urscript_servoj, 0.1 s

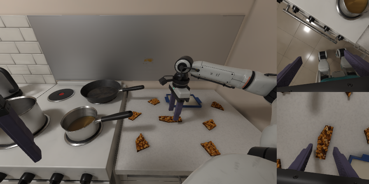R joints 134 90 -128 109 -88 95 -35, 358 -471 47, 0 0 -100, 82 -58 0, 62. L joints 129 30 -96 105 -54 95 -105, 361 95 229, 0 0 -100, 0 -100 0, 128. Torso joints 324. Base. Head -39 32. Camera 140 -57 445, 66 -54 -53, -63 -78 0
servoj([2.3309, 1.5702, -2.2424, 1.9077, -1.5399, 1.6551, -0.6168]) # right
rq_move(131) # right
servoj([2.2453, 0.5233, -1.6685, 1.8381, -0.9461, 1.6533, -1.8278]) # left
rq_move(0) # left
set_torso([0.324])
set_base([0.000, 0.000, 0.0000])
set_head([-0.6823, 0.5535])

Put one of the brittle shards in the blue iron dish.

servoj([2.3147, 1.5699, -2.2492, 1.9099, -1.5476, 1.6326, -0.6164]) # right
set_base([0.000, 0.000, -0.0001])
